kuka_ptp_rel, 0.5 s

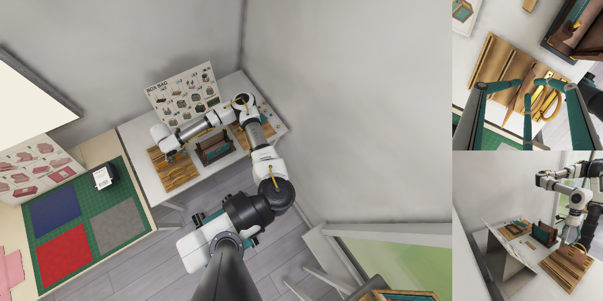R joints 80 23 -100 111 74 -81 -90, 493 25 107, 4 0 -100, -100 -1 -4, 31, tips 0 -22 200, 19 11 200, -19 11 200. Torso joints 449. Base. Camera 29 -33 1142, 31 -18 -93, -50 -87 0

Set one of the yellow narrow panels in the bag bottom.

PTP_REL {A1 -0.03, A2 0.01, A3 -0.03, A4 -0.05, A5 -0.03, A6 0.03, A7 -0.04}
GRIP(11.4)
SET_thumb({thumb_x 0.0, thumb_y 8.1, thumb_z 1.0})
SET_index({index_x -10.1, index_y -6.0, index_z 0.1})
SET_middle({middle_x 9.0, middle_y -5.1, middle_z 0.1})
